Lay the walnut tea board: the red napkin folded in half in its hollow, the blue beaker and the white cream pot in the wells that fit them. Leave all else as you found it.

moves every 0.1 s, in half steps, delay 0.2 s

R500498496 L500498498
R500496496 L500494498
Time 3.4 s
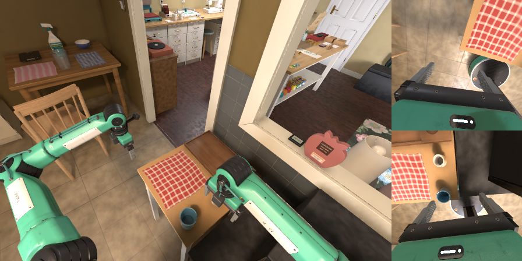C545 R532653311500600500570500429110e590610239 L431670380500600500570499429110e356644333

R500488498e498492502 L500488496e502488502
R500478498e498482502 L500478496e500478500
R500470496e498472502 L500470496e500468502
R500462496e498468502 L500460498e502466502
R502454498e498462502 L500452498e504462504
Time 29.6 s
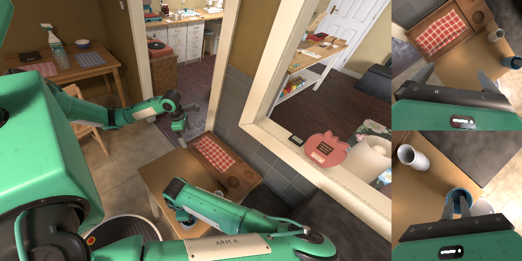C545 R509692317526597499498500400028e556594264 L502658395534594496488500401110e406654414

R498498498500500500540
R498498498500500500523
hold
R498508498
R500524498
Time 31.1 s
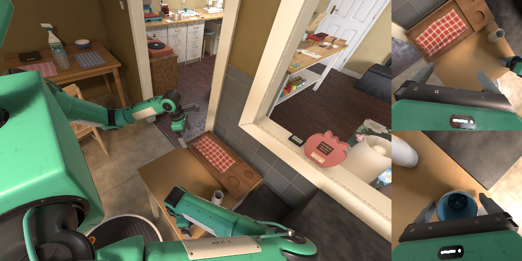C545 R509707316526597499498499400110e554604265 L502658395534594496488500401110e406654414

R498498500500500500460
R498498500500500500460
R500498500500500500490
R498498498500500500490
R498492498502500500490
R498476500
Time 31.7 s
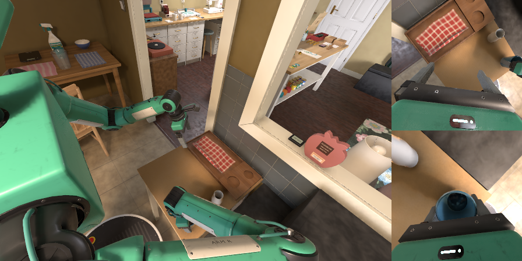C545 R509707316526597499498499400072e554604265 L502658395534594496488500401110e406654414

R500460500500500500500
R498448500e510462499
R498448498
R498456498
R498472500
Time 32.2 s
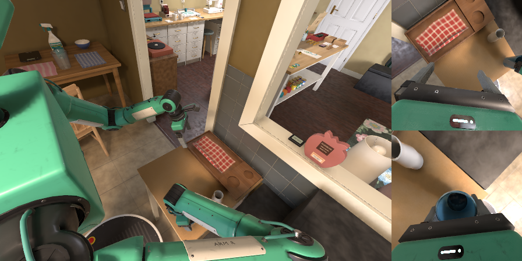C545 R509700316526597499498500400072e555599264 L502658395534594496488500401110e406654414

R498488500
hold
hold
R504494504500492500500
R511488509500482500500
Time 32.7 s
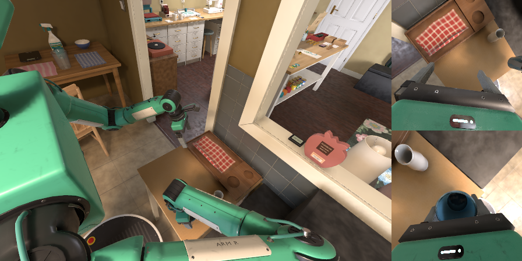C545 R509693316526597499498500400072e556595264 L502658395534594496488500401110e406654414

R516484516500474500500e503484490
R518482520500468500500e504492477
R523482522500466500500e504484481
R523480522500464500500e505468491
R521480522500464500500e505470489
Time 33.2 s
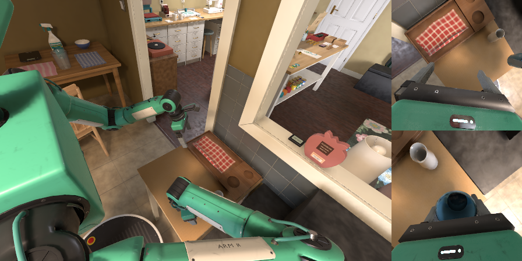C545 R513691319526597504517500401072e557592261 L502658395534594496488500401110e406654414

R521480522500464500500e503490473
R523480524500464500500
R527482527502466500500
R547486541502474500500
R567490557500482500500
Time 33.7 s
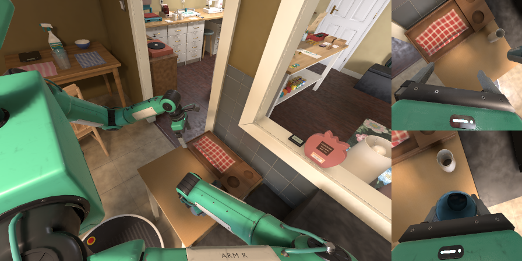C545 R519686326523597512550499413072e558586257 L502658395534594496488500401110e406654414

R578492566
R580494568500498500500
R580494568
R580496568e495492547
R580498568
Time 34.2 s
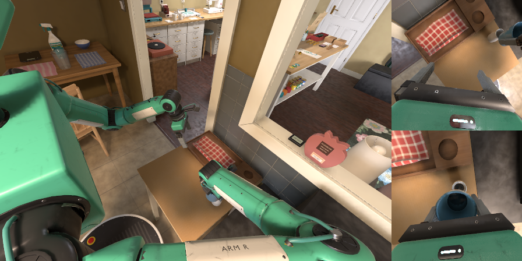C545 R537684341520597516562500421072e558580261 L502658395534594496488500401110e406654414

R578498568
R573514562
R566530555
R547536539
R527532523
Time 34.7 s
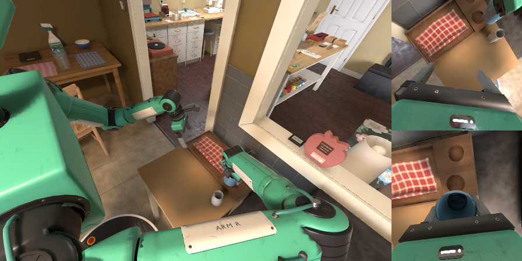C545 R560686361520597516562500421072e556582274 L502658395534594496488500401110e406654414

R511518509
hold
hold
hold
R498514496
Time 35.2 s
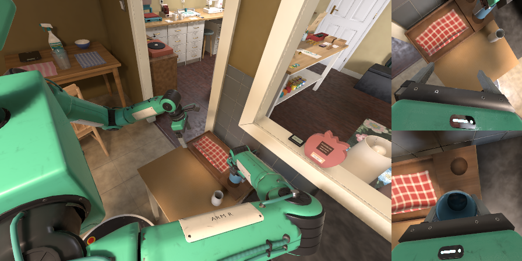C545 R567693367520597516562500421072e554588280 L502658395534594496488500401110e406654414

R495532494
R495536494
R498530498
R498522498
R498516498
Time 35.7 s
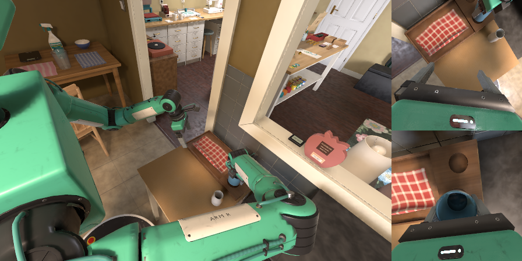C545 R567698366520597516562500421072e553592281 L502658395534594496488500401110e406654414

R498514498
R498514498
R498508498
R498502498500498500500
hold
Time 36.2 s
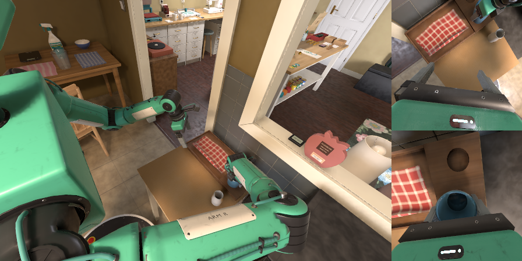C545 R567704366521597516562500421072e552596282 L502658395534594496488500401110e406654414

hold
R498502498500500502522
hold
hold
hold
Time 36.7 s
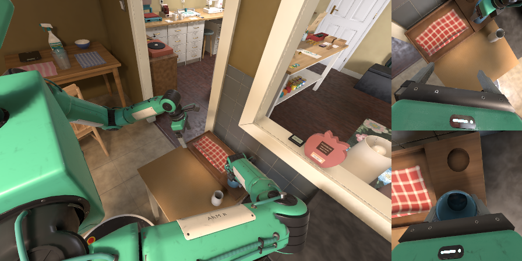C545 R567704366520596517562500422078e552596282 L502658395534594496488500401110e406654414

hold
hold
hold
R496476496
R493452495
R491428491e511448489
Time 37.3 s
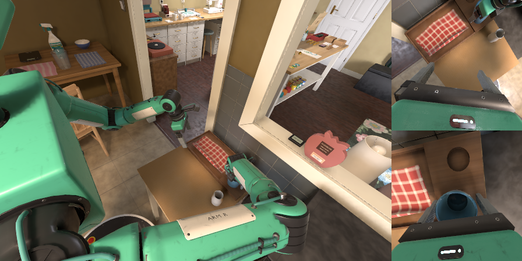C545 R567704366520597516562500422094e552596282 L502658395534594496488500401110e406654414

R484416486e512440483
R464426470e513448468
R446448450e513464452
R437468439e511474451
R430490433
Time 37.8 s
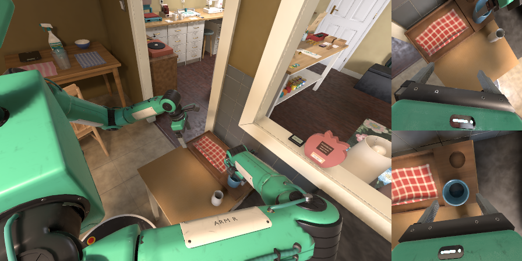C545 R561686361520597517562501422094e556582275 L502658395534594496488500401110e406654414

R432510435
R439526440498500500500
R453530457
R469526473
R484516486
